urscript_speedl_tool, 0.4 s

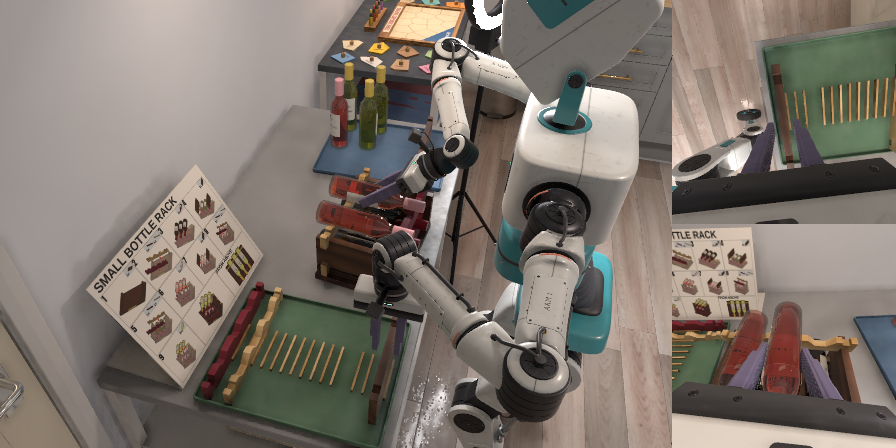R 77 874 1085, -74 64 22, 39 13 91, 57. L 95 932 684, 0 100 0, -96 0 28, 33. Base. Camera 1060, 0 67 75, 100 1 0

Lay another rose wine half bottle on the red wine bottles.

speedl(in_tool([-0.005, 0.002, 0.006, 0.00, 0.00, 0.00]), a=5) # right
rq_move(160) # right
speedl(in_tool([0.000, 0.000, 0.000, 0.00, 0.00, 0.00]), a=5) # left
rq_move(190) # left
set_base([0.000, 0.000, 0.000])
